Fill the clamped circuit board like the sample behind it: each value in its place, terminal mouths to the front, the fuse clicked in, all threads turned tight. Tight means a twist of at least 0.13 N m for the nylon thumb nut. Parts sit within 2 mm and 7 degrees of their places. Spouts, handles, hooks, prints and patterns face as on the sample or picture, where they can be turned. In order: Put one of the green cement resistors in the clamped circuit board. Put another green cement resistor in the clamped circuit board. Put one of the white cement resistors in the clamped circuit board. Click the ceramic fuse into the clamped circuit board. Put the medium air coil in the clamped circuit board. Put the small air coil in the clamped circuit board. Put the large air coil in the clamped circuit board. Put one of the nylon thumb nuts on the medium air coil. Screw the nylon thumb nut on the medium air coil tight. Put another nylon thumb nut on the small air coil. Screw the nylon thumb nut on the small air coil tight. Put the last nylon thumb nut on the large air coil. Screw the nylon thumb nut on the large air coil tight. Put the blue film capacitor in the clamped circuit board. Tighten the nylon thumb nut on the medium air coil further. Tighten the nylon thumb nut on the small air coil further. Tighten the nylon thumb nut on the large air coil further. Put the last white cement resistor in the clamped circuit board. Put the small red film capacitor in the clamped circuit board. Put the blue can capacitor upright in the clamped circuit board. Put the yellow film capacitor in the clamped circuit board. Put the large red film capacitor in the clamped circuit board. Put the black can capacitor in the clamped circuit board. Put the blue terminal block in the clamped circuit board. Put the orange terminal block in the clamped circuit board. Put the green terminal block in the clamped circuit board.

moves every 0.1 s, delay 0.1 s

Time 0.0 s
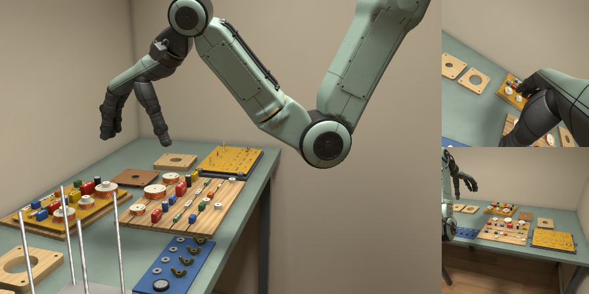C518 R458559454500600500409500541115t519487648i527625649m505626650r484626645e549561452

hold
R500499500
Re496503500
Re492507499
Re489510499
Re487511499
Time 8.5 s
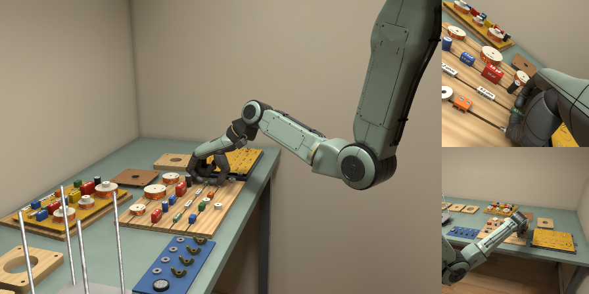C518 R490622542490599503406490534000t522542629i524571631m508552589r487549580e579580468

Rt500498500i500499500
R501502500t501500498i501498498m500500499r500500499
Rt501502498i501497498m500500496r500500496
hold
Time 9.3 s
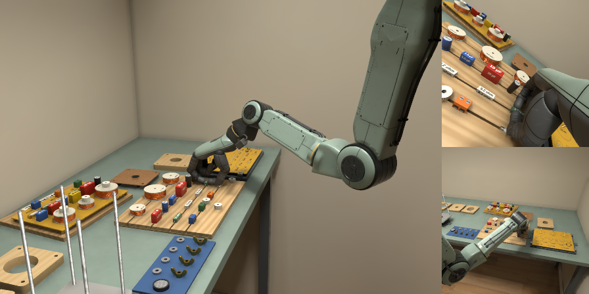C518 R490622542490599503406490534000t522544628i524569630m508552583r487549574e579580468

Rt501503499m500500496r500501497
hold
Rm500501498r500501498
R500500500
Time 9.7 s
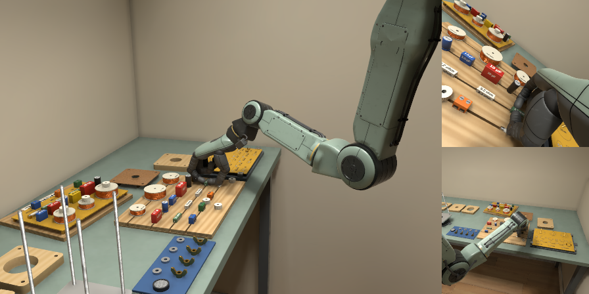C518 R490622542490599503406490534000t522544628i524569630m508552579r487550571e579580468

R500494500
R500486500
R501475501
R503467504500501501500
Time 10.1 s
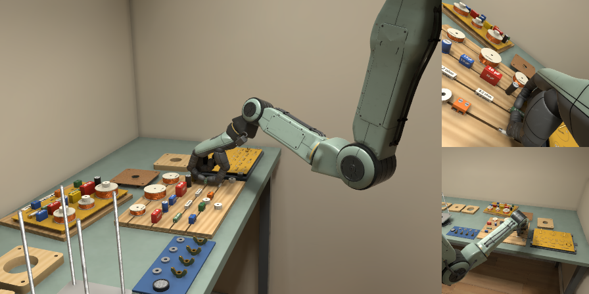C518 R490619542490599503406489534000t522544628i524569630m508553578r487550570e579580468

R511470517
R519479530
R524489538500500500500
R527497540
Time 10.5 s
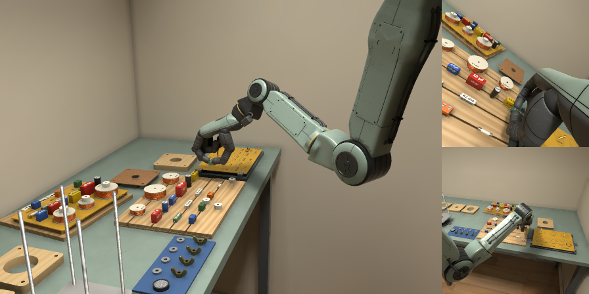C518 R496606551489599504407488534000t522544628i524569630m508553578r487550570e577579476

R528500540
R527500541501501500500
R525501538
R522502533
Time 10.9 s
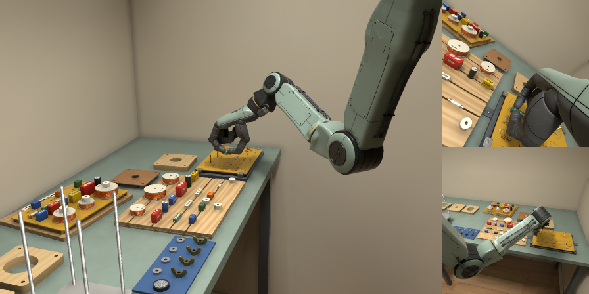C518 R508606569488599504407488535000t522544628i524569630m508553578r487550570e577576486

R516505524500501500500
R509507514
R504505506
R501501501501500500500
